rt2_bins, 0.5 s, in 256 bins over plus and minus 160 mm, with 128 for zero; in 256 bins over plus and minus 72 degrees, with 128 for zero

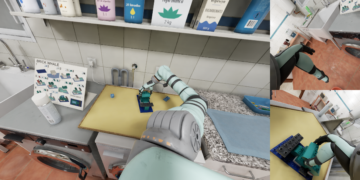R 196 -650 954, 0 0 -100, 85 52 0, 59, tips 13 5 105, 21 76 105, 6 77 105. L 541 148 1095, 0 0 -100, -100 0 0, 81, tips 13 10 103, 18 -89 104, 3 -90 105. Base. Head -66 36. Camera 69 -82 1431, 28 -74 -61, -91 -41 7

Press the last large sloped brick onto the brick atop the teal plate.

0 128 129 127 126 123 129 114 128 128 128 128 128 128 128 128 128 128 128 128 128 128 128 0 128 128 128 128 128 128 128 128 128 128 128 128 128 128
